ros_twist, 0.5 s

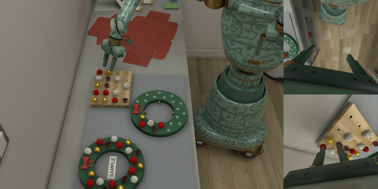R 363 -680 81, 38 -18 -91, 43 90 0, 37. L 348 28 311, 0 0 -100, 0 100 0, 110. Base. Camera 1392 -209 1105, -65 -19 -74, -28 96 0

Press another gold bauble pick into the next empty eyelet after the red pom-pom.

right_twist: {linear: {x: 0.000, y: 0.000, z: -0.051}, angular: {x: 0.00, y: 0.00, z: 0.00}}
right_gripper: {position: 0.037}
left_twist: {linear: {x: 0.000, y: 0.000, z: 0.000}, angular: {x: 0.00, y: 0.00, z: 0.00}}
left_gripper: {position: 0.110}
cmd_vel: {linear: {x: 0.000, y: 0.000}, angular: {z: 0.000}}
